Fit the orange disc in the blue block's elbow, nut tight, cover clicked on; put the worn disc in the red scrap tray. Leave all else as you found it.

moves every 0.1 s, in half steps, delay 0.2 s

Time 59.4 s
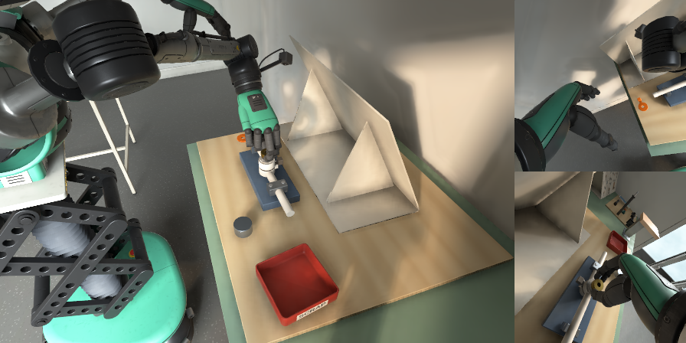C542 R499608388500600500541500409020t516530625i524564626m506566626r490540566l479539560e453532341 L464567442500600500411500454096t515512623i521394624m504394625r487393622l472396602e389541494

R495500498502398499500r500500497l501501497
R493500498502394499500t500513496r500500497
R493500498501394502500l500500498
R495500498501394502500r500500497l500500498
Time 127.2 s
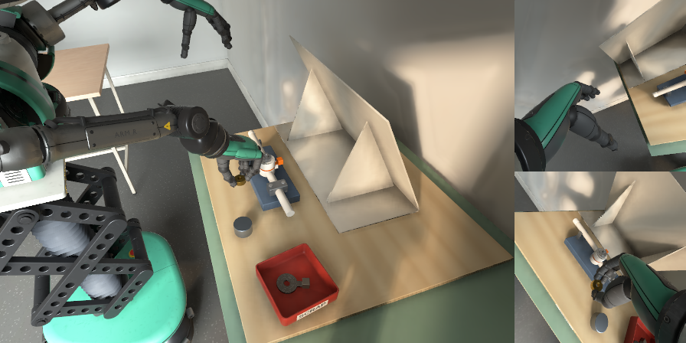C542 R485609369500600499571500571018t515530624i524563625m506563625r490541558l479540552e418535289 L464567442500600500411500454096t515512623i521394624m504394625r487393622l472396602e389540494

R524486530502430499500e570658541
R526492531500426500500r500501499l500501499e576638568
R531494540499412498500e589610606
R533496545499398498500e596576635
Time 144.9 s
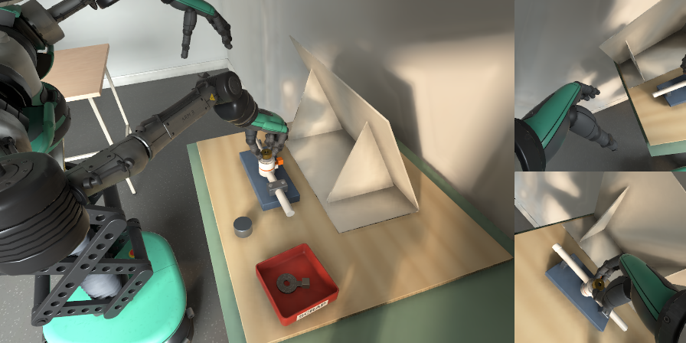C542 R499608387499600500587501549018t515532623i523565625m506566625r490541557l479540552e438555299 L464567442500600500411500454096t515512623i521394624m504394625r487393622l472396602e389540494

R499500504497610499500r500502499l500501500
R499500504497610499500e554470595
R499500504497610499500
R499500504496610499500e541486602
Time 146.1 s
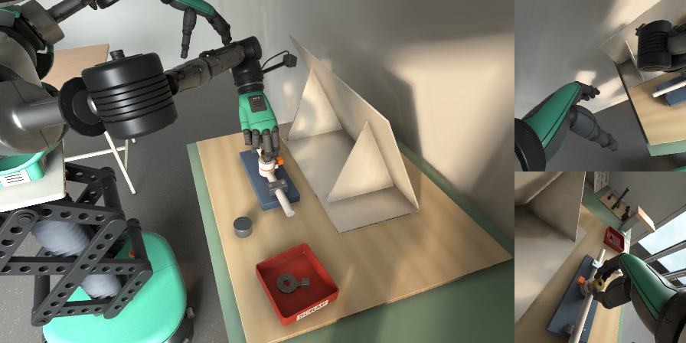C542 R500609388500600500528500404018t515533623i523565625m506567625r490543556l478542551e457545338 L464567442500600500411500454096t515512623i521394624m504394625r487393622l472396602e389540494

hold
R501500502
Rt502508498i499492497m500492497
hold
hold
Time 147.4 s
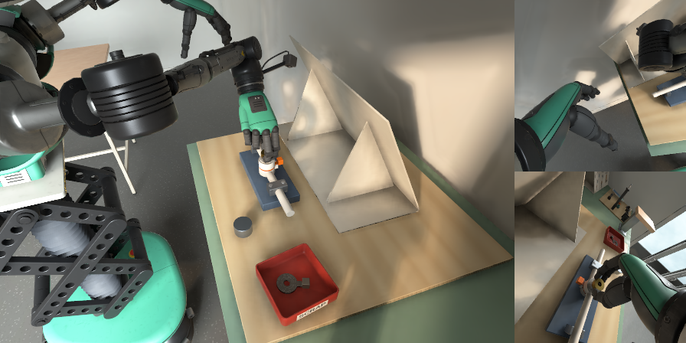C542 R500609388500600500528500404019t515531624i523565625m506566625r490543556l478542551e457545338 L464567442500600500411500454096t515512623i521394624m504394625r487393622l472396602e389540494

R496500501500452500500t500497499i500501499m500501499
R498500501500422500500t500497500i500501500m500501500
R497500499501402502500m500501500e474492422
R494500496501396502500
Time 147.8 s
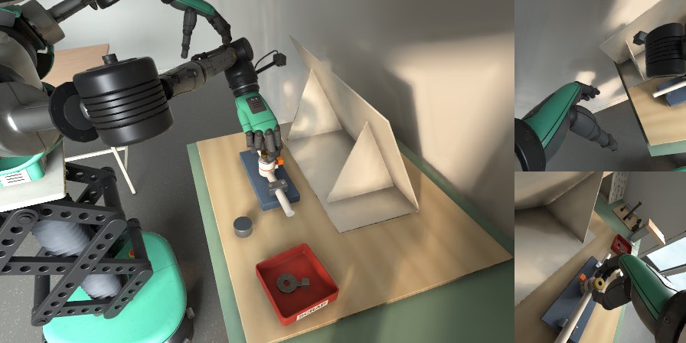C542 R499609388500600500552500415024t515529623i524568625m506569625r490543556l478542551e456545334 L464567442500600500411500454096t515512623i521394624m504394625r487393622l472396602e389540494

R494498496502394499500i500499500
R496498495502394499500
R499498496501394502500
R499500496501394502500e447534425
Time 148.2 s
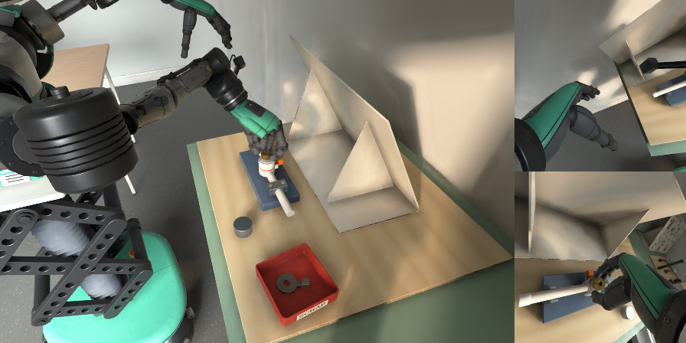C542 R498609388499600500597500476026t515528623i524568625m506570625r490543556l478542551e450546316 L464567442500600500411500454096t515512623i521394624m504394625r487393622l472396602e389540494

R499500496503396501500
R501498496504402501500
R502500495503408501500m500499500
R503500497503412501500
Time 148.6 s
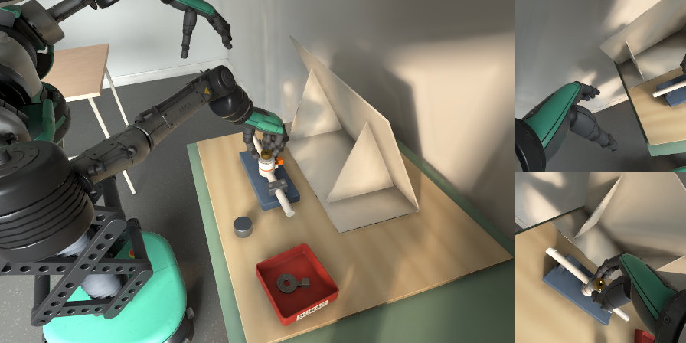C542 R498608387499600498586501550026t515528623i524567625m506570625r490543556l478542551e440553300 L464567442500600500411500454096t515512623i521394624m504394625r487393622l472396602e389540494

R503500497503412503500e512498509
R504498499503408503500
R504498499503404501500
R503500497501400504500t500499500r500499501l500499501
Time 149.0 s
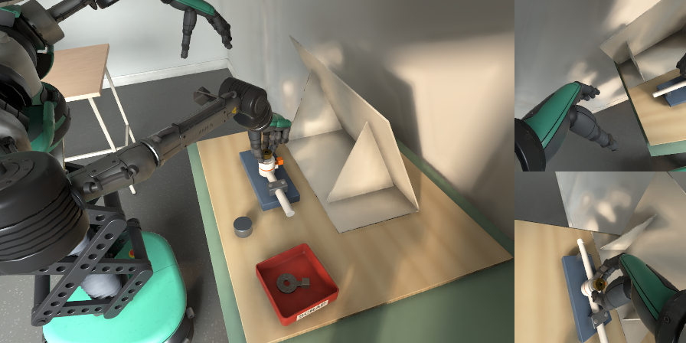C542 R499609386500600499537501593026t515528623i524567625m506569625r490543556l478542551e438555299 L464567442500600500411500454096t515512623i521394624m504394625r487393622l472396602e389540494

R504498499501396504500t500498500i500501500r500499502l500500503
R503498501503402503500i500501500
R502498499503424501500r500499502l500500502
R500500500501450502500t501499500i500501500m501500500l500500502
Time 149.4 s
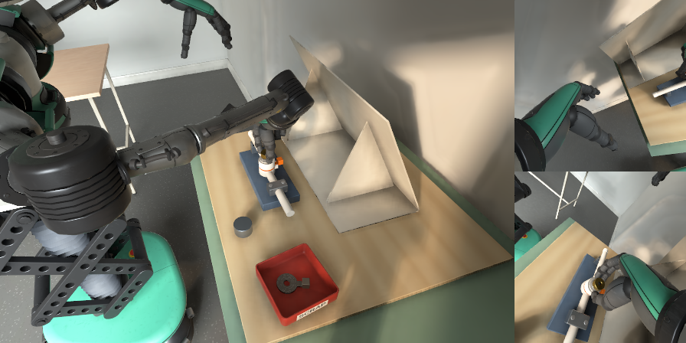C542 R500608386500600500465500594027t514526624i524568625m506569625r490542557l478541553e447554309 L464567442500600500411500454096t515512623i521394624m504394625r487393622l472396602e389540494

Rm501501500r500497504l501498503
R500498500498494501500t500499500i500501500l501498503
R499498498t500499501r500498503l500500502
Rt500499501r500500502l500500502
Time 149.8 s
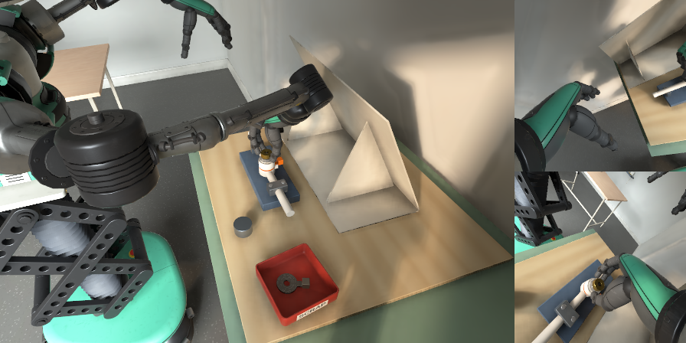C542 R500608386499600500438499579029t515525624i524569625m506570625r490540561l478540556e453555319 L464567442500600500411500454096t515512623i521394624m504394625r487393622l472396602e389540494

Rt500503500i500496500m500496500r500501504l501499502
R500500500499502498500t500509500i500490500m500490500l501499502
R500500500499504498500t500504499i499500500m500499500r500501502
R499500498499504498500t501506498i499500499m500499498r500501499l500500499
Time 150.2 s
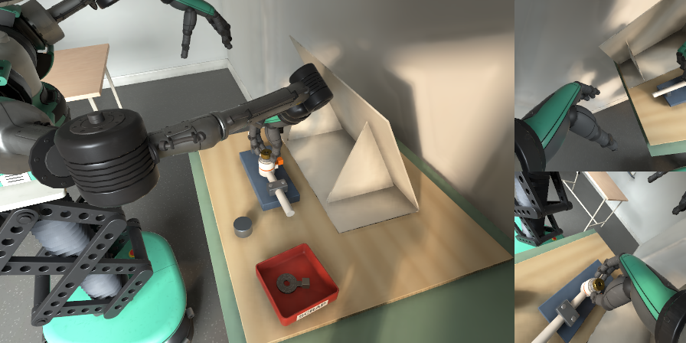C542 R500608386500600500438500579024t515528624i524565625m507567626r490540565l479539559e453555319 L464567442500600500411500454096t515512623i521394624m504394625r487393622l472396602e389540494

R501500497500510500500t501509497i499498499m499497498r500500497l500500497
R500500500500518500500t501510497i500496499m499495498l501500497
R498500501500538500500t500507498r500500497l501501497e481492466
R498500501499570498500t500504499m500495499r500500497
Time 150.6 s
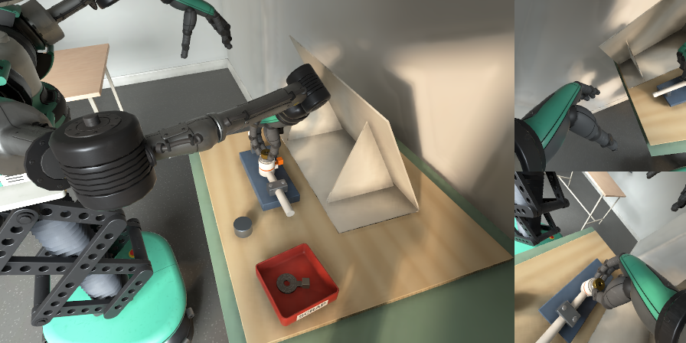C542 R500608386500600499443500582020t515532623i523566625m506568625r490540564l479539557e452555318 L464567442500600500411500454096t515512623i521394624m504394625r487393622l472396602e389540494

R496500501499594498500r500500497l500500498
R496500501501602497500t500506499r500500497l500500498
R496500501502600499500t500508498i499496499m500494498l500500498
R497500503502594499500t501510498r500501497l500501498
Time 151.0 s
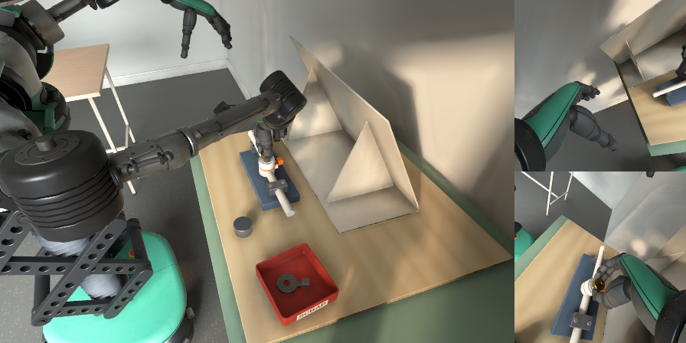C542 R499609386500600498493502600019t515531623i524565625m506567625r490540560l479540555e446554307 L464567442500600500411500454096t515512623i521394624m504394625r487393622l472396602e389540494

R497500503499590498500i499496499l500501498
R499500503499588498500t502510497i499495499m500493498e489496487
R499500503499588498500t502510497r499501499l500501499
R499500503499590498500
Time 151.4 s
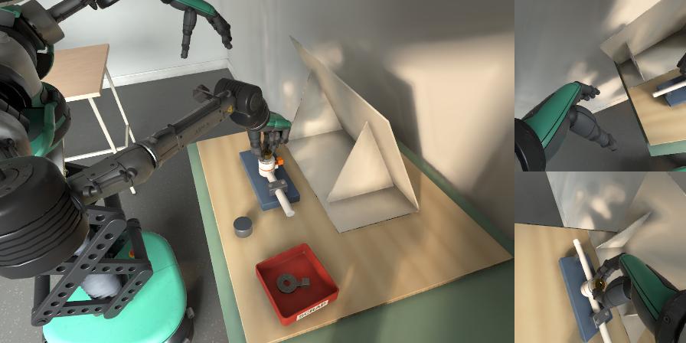C542 R498609387500600499558501581019t514532623i523564624m506567625r491541557l479541552e438556298 L464567442500600500411500454096t515512623i521394624m504394625r487393622l472396602e389540494

R499500503499598498500e529480532
R499500503499604498500m500492497r500502499
R501500502497608499500e550462573 Le502500499
R501500502498610501500
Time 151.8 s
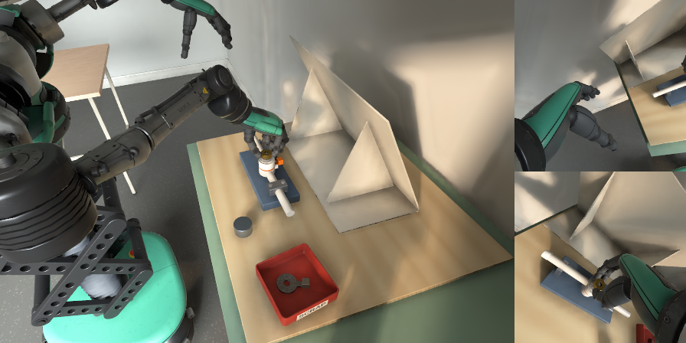C542 R499608387500600500599500516018t515532623i523565625m506567625r490542556l478542551e442552304 L464567442500600500411500454096t515512623i521394624m504394625r487393622l472396602e389540494

R501500502497610499500
R501500504496610499500e548480604
R501500504496610501500
R499500504498604501500e529498592
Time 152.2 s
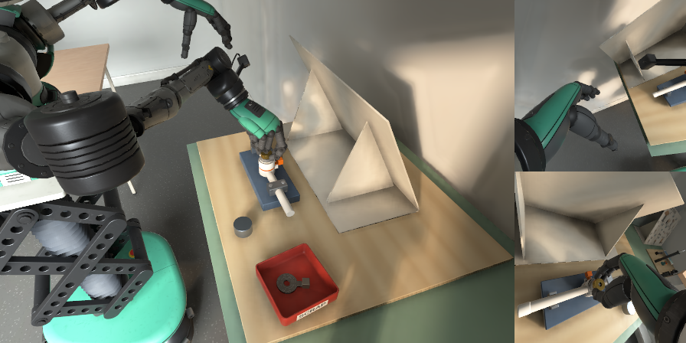C542 R499609388501600501580500440018t515532623i523564625m507567625r490543556l478542551e453546322 L464567442500600500411500454096t515512623i521394624m504394625r487393622l472396602e389540494

R499500504498582501500e518494572
R499498504498556501500e509486554
R497498503498530501500
R497498503499510503500
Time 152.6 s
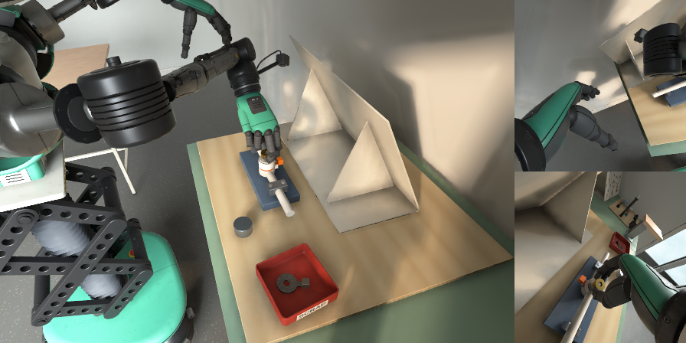C542 R500609388501600500535500407018t515533623i523564625m507567625r490543556l478542551e456546335 L464567442500600500411500454096t515512623i521394624m504394625r487393622l472396602e389540494

hold
hold
R497500503499498503500t501506498i500496499m500494498
R497500503499492504500t500501500i500499500m500499500
R497500503499478504500t500499500i500501500m500501500
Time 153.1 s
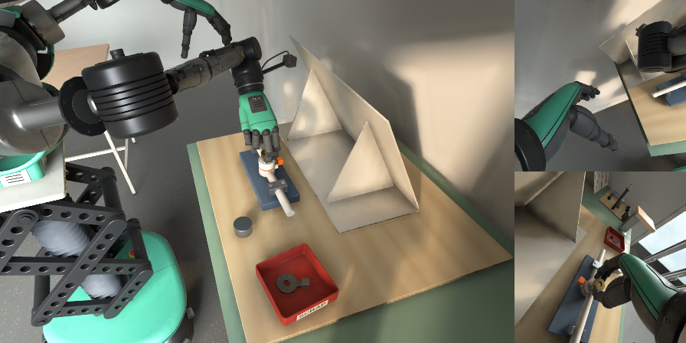C542 R500609388501600500528500404018t515533623i523565625m507567625r490543556l478542551e457545338 L464567442500600500411500454096t515512623i521394624m504394625r487393622l472396602e389540494

R497500503501460502500t500499500i499501500m500501500
R496500499501432502500t500498500i500502500m500501500e485492448
R495500498501408502500t500497500i500502500m500502500
R495498498501396502500e470502411
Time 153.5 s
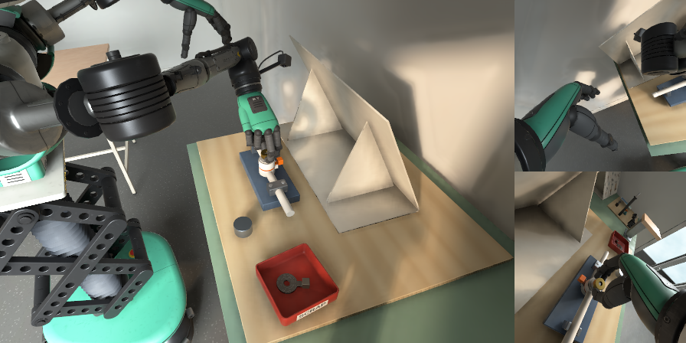C542 R500609388500600500543500409022t515531623i524567625m507570626r490543556l478542551e456544335 L464567442500600500411500454096t515512623i521394624m504394625r487393622l472396602e389540494

R494500496501394502500t500497500r500499501l500500501
R496498495503394501500t500496501m500499500r500498504l501498503
R496502495503394501500i500501500l500499503
R499498496503394501500t500497501r500498504l501497503e448532421 Le501500502
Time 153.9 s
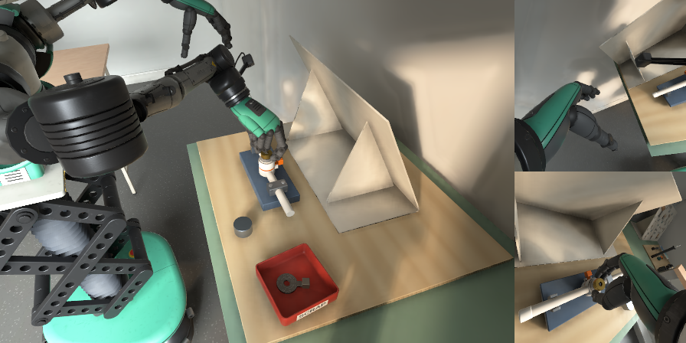C542 R499609388499600500592501461027t515528623i524569625m507571626r490543556l478542551e450545318 L464567442501600500411500454096t515512623i521394624m504394625r487393622l472396602e388539494

R501498496503394501500r500499505l501498503
R501500496503400501500r500500504
R502500495503408501500r500500502
R503500497503412501500r500500501l500501501
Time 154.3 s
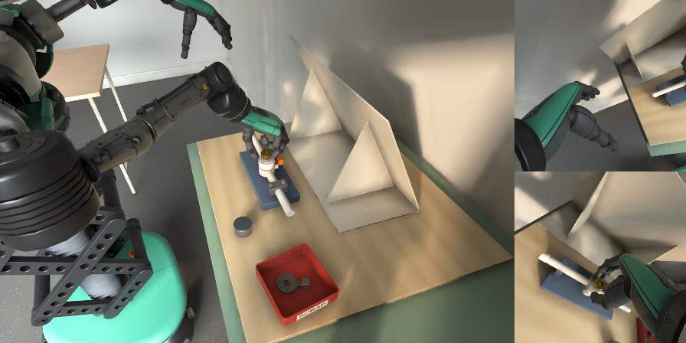C542 R498609387499600499593502538031t515524624i524569625m507571626r490540562l479539556e440551301 L464567442500600500411500454096t515512623i521394624m504394625r487393622l472396602e389540494

R503498497503414501500
R503498497503414501500r500500501l500500501
R504500499503408503500r500500502l500500502
R504500499503404503500
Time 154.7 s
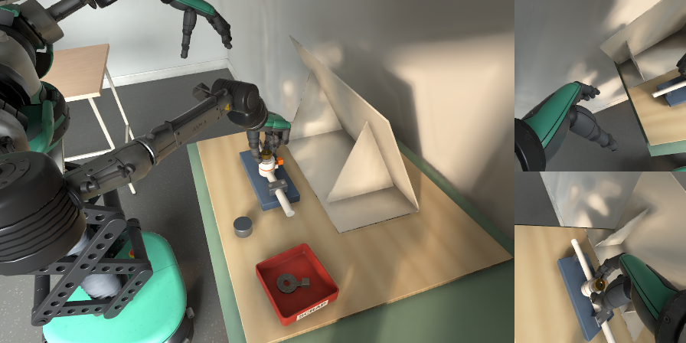C542 R498609387500600499550501587031t515524625i524569625m507570626r490540564l479539557e438554298 L464567442500600500411500454096t515512623i521394624m504394625r487393622l472396602e389539494

R504498499501400504500
R504498499501398502500e554496578
R503498501503414503500
R501498502501436504500
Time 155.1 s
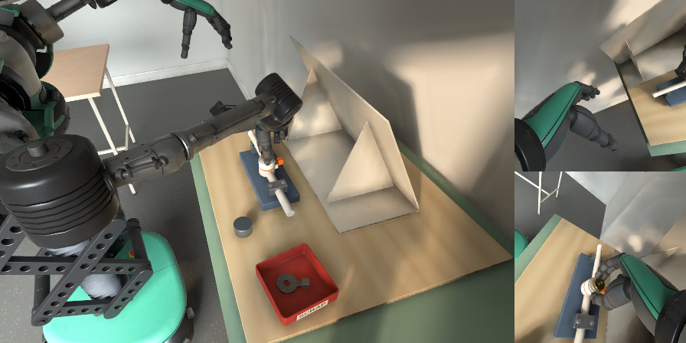C542 R499609386500600499482501598031t515524625i524569625m507570626r490540566l479539559e446554308 L464567442500600500411500454096t515512623i521394624m504394625r487393622l472396602e389539494

R500498500499464503500
hold
hold
hold
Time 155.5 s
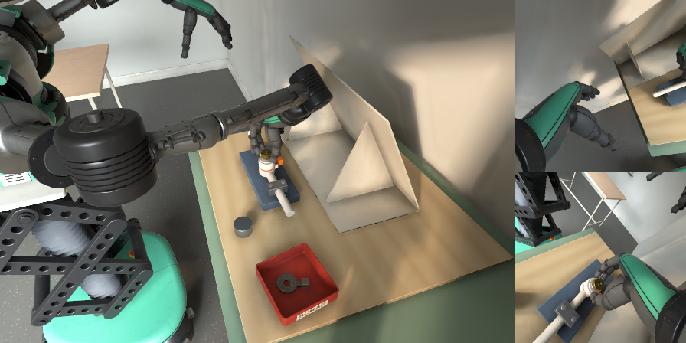C542 R500609386499600500438499579031t515524625i524569625m507570626r490540566l479539559e453554320 L464567442500600500411500454096t515512623i521394624m504394625r487393622l472396602e389540494

R500500500499502498500t500503500i500498500m500497500
R500500500501502497500t500506500i500493500m500494500
R499500498501504497500i500490500
R499498498500506500500t500505500i500498500m500500499
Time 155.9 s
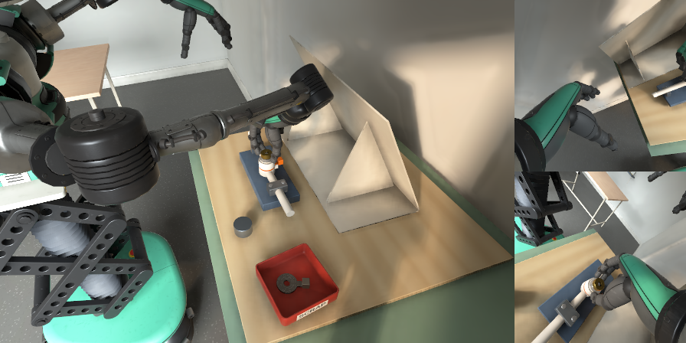C542 R500609386500600500438500579028t515526625i524568625m507569626r490540566l479539559e453554319 L464567442500600500411500454096t515512623i521394624m504394625r487393622l472396602e389540494

R499498498500514500500t500504500i500502500
R499500498500528500500t500501499i499497499m499497499
R497500499499558498500t501505498i499492499m499493499r500500499e470494447
R496500499499586498500t502510497i499489498m500491498r500500497l501500497
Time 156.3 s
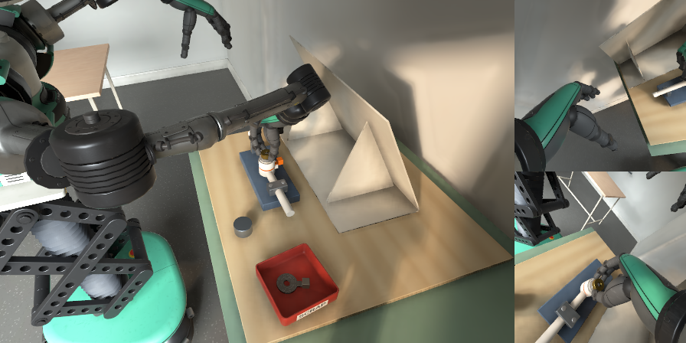C542 R500609386500600500445500583022t514531625i524566626m507568625r490540566l479539559e451555316 L464567442500600500411500454096t515512623i521394624m504394625r487393622l472396602e389540494

R496500499500600500500t502513496i499490497m500492497
R497500499502602499500r500500497
R496500501501598497500t503514496r500500497l501500498
R496500501501592497500r500500497l500500498
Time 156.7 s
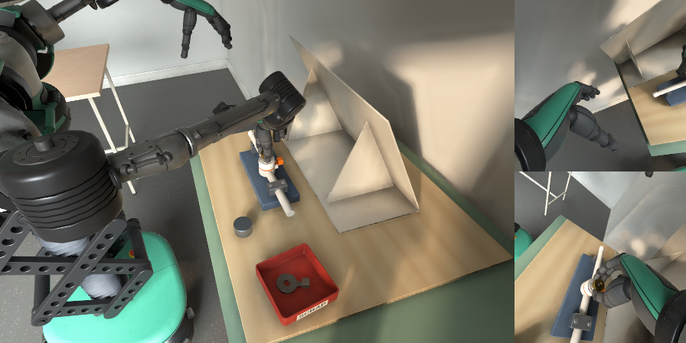C542 R499609386500600499494501600018t514531624i524562626m506565625r490540563l479539557e444554305 L464567442500600500411500454096t515512623i521394624m504394625r487393622l472396602e389540494

R496498501500590500500r500500497l500500498e482498481
R496498501500588500500r500500497l500500498
R496500501499590498500
R497500503499596498500r500501498l500501498
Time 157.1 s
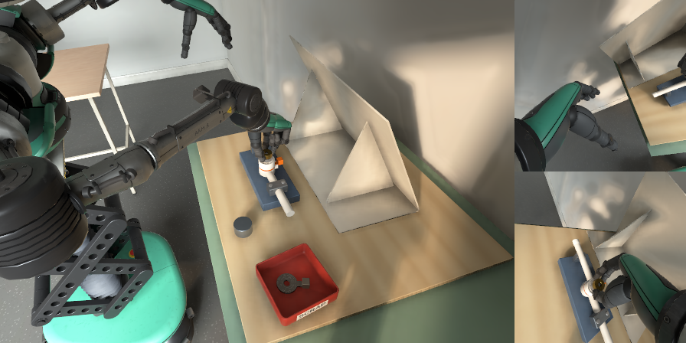C542 R499609387500600500559500580018t513531624i525562625m506566625r490540560l479539554e437555298 L464567442500600500411500454096t515512623i521394624m504394625r487393622l472396602e389540494

R497500503499604498500
R499500503499610498500t504512497l500501499
R499500504497610499500m500492497r499501499l500501499e558468583
R499498504497610499500
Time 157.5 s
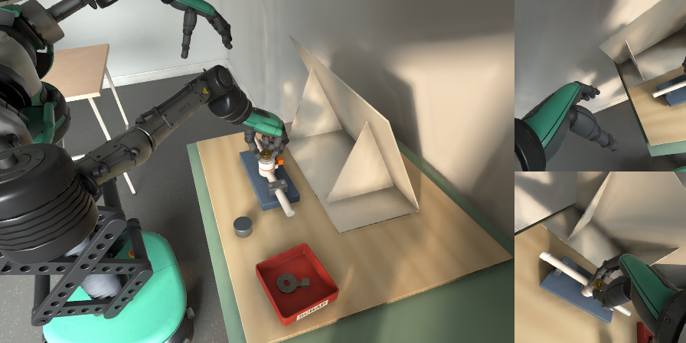C542 R499609387500600501597500523018t513532624i525563625m506566625r491541558l479540552e441553302 L464567442500600500411500454096t515512623i521394624m504394625r487393622l472396602e389540494

R499498504497610499500e550468603
R499498504498610501500r500502499l500501499
R499498504498608501500
R500500506498590501500e522498579
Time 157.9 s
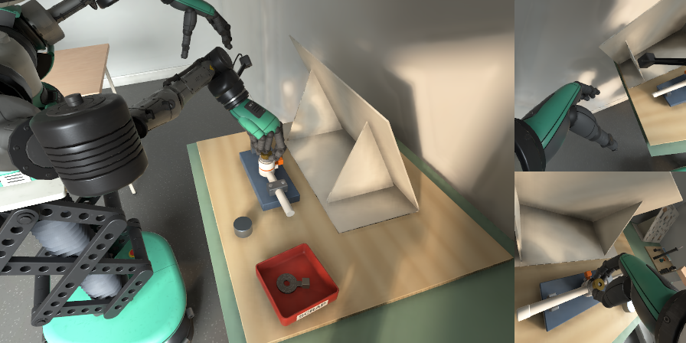C542 R499609388500600501584500446018t514532624i525563625m507566625r490541557l478541551e452547320 L464567442500600500411500454096t515512623i521394624m504394625r487393622l472396602e389540494

R500498506498566501500e511486560
R499498504498536501500
R498498505498514501500
hold
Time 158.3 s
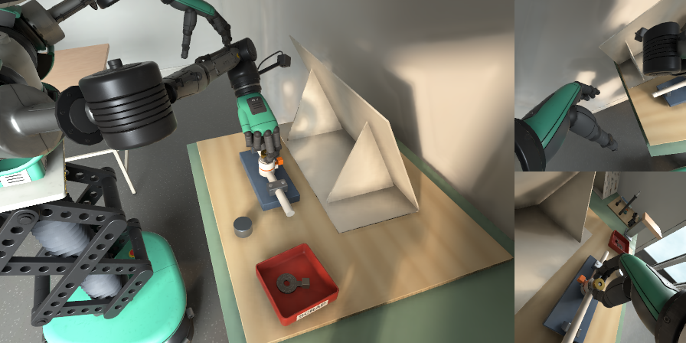C542 R500609388500600501533500406018t514532624i525563626m507566625r490543556l478542550e457546336 L464567442500600500411500454096t515512623i521394624m504394625r487393622l472396602e389540494

Rt504511496i497490497
R498498501500500500500
hold
R499498503
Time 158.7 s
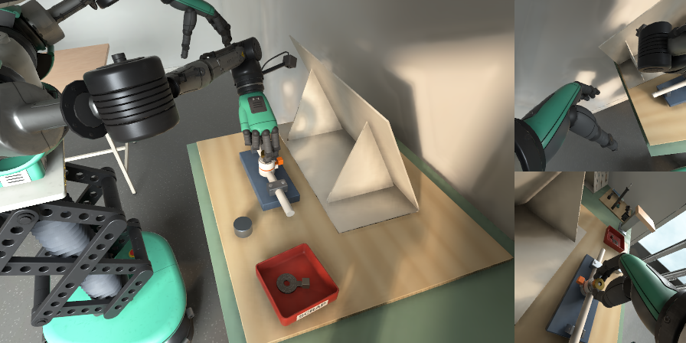C542 R500609388500600500527500404018t514532624i525564626m507567625r490543556l478542550e457546338 L464567442500600500411500454096t515512623i521394624m504394625r487393622l472396602e389540494

hold
R498498501
hold
hold
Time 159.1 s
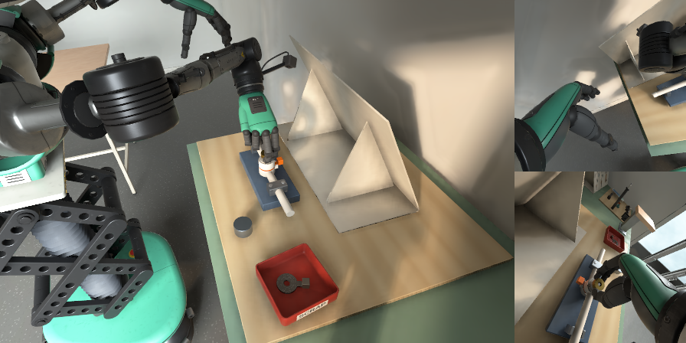C542 R500609388501600500527500404018t515532624i524564626m506566625r490543556l478542550e457546338 L464567442500600500411500454096t515512623i521394624m504394625r487393622l472396602e389540494

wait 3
Rt501512497m500493498
hold
hold
R499500503500498500500t501508498i499494498m500496499
R498500507501492502500t500501500i500499500m500499500
R498500505501478502500t500499500i500501500m500501500
R497500503500460500500t500498500i500501500m500501499
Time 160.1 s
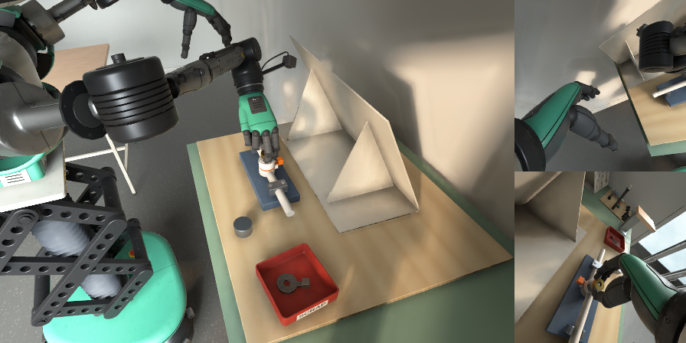C542 R499609388500600500530500404019t515532624i524565626m507567626r490543556l478542550e457546337 L464567442500600500411500454096t515512623i521394624m504394625r487393622l472396602e389540494

R498500501500432500500t500497500i499501500m500501499
R497500499502408499500t500497500i499501500m500502500e475492426
R495498498503396501500t500496500i500502499m500503500
R494498496501392502500
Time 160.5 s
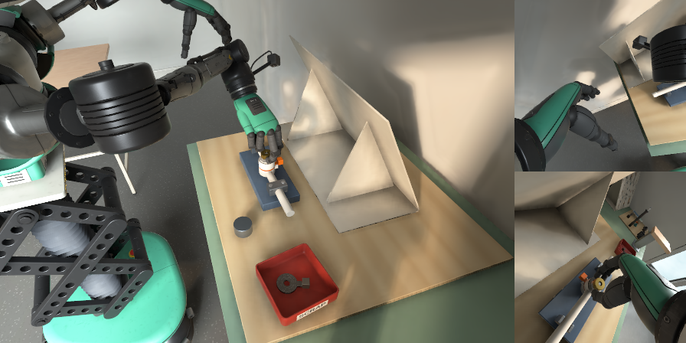C542 R499609388500600500562500422024t515529624i524567626m506569625r490543556l478542550e456545332 L464567442500600500411500454096t515512623i521394624m504394625r487393622l472396602e389540494

R496500495500392500500
R499500496502394499500i500502500m500499500r500499502l500499501e448530410
R499500496502394499500t500499500m500498500r500498504l500499503
R499500496502394499500t500498500i500501500r500499503l501498506
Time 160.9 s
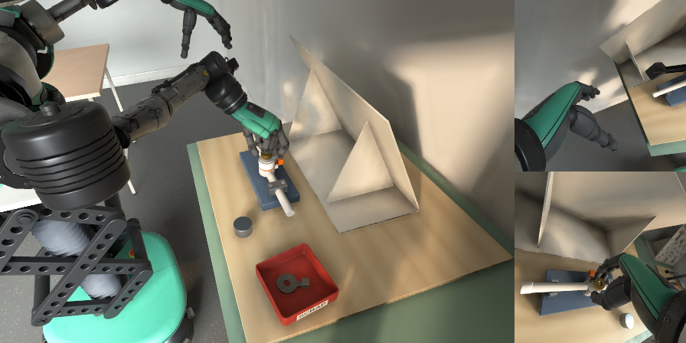C542 R498609388499600500599501489030t515526624i524569625m506572626r490543556l478542550e448548312 L464567442500600500411500454096t515512623i521394624m504394625r487393622l472396602e389540494

R499500496503400501500r500499506l500499504
R501498496503406501500l500500502
R503500497503410501500r500499504l500500502
R503498497503414501500r500500502
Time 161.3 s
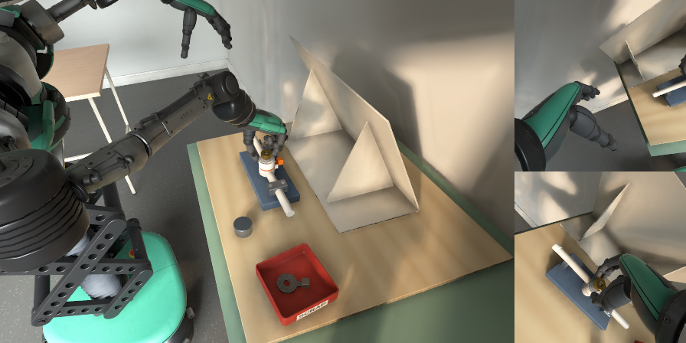C542 R498609387500600499580501560031t515524624i524570625m506570626r490541562l478540556e438554299 L464567442500600500411500454096t515512623i521394624m504394625r487393622l472396602e389540494

R503498497503414501500
R503500497503408501500r500500501l501500501
R504500499501400502500l501500501
R504498499501396502500r500500501l500500501
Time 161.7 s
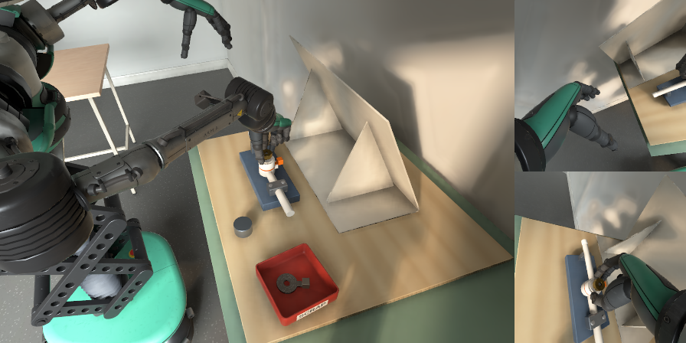C542 R499609386500600499527501596031t515524624i524570625m506570626r490541565l478540557e439555299 L464567442500600500411500454096t515512623i521394624m504394625r487393622l472396602e389540494

R504498499503398501500l500500501e553496576
R502500499503416501500
R501498502501438502500
R500498500499466503500l500499501
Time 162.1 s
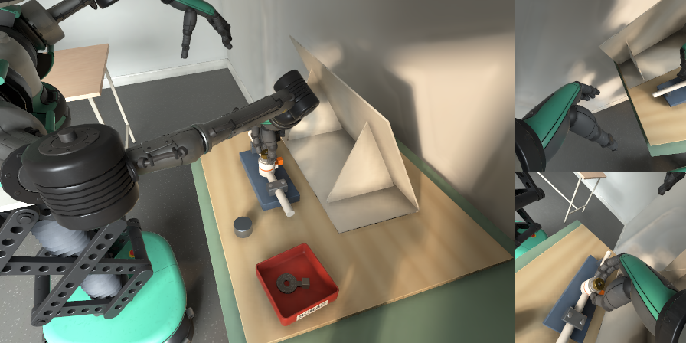C542 R500609386501600501455500589031t515524624i524570625m506570626r490541566l478540559e448555311 L464567442500600500411500454096t515512623i521394624m504394625r487393622l472396602e389540494

hold
hold
hold
R500500500497502499500t500504500i500495500m500494499
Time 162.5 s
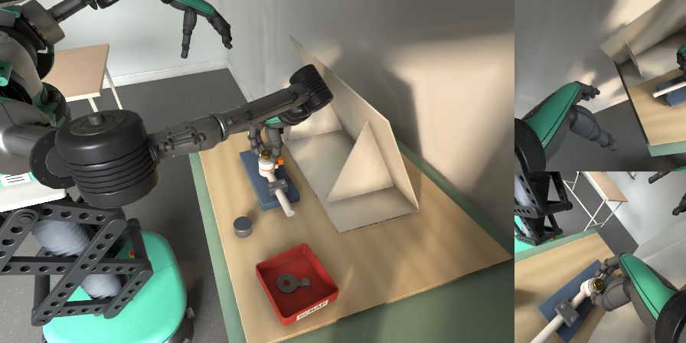C542 R500609386500600501437499578031t515524624i524570625m506570626r490541566l478539560e453555319 L464567442500600500411500454096t515512623i521394624m504394625r487393622l472396602e389540494

Rt500510500i500489500
R500500500499504498500t500507500i500493500m500499500
R499500498499508498500t500500499i499502499m500499499l501500499
R501500497500514500500t501503498i499501498m500496498r500500497l501501498
R500500500500528500500t501509497i499497498m499494498l501500497
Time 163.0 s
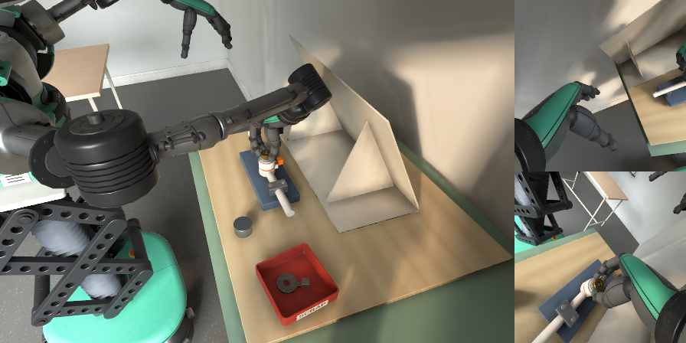C542 R500609386501600500439501579021t515530624i525565626m507568625r490541566l478539560e452555318 L464567442500600500411500454096t515512623i521394624m504394625r487393622l472396602e389540494

R498500501500558500500t501507498i499497499r500500497l501500497e471494449
R497498499499586498500t501507498i499497499r500500497
R496498499501600497500t501505499i499498500r500500497l501500498
R494500502501604497500t501506498i500496499r500500497l500500498
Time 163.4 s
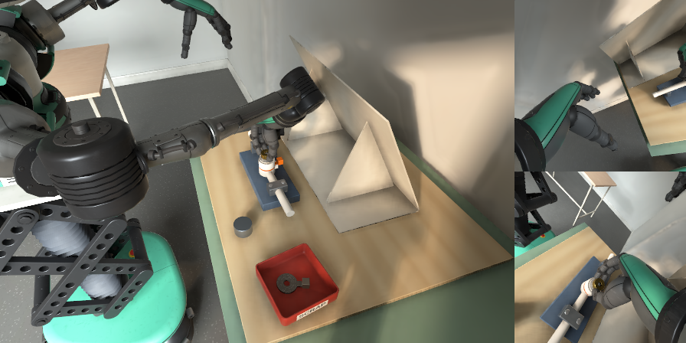C542 R500609386500600499459501591019t515532623i524566624m506567625r490540563l479539557e449555313 L464567442500600500411500454096t515512623i521394624m504394625r487393622l472396602e389540494

R496500501502598499500r500500497l500500498
R497498503502592499500t501508498i499494499m500493498l500500498
R497498503501588497500r500501497l500501498
R497500503501588497500i499495499e495494493
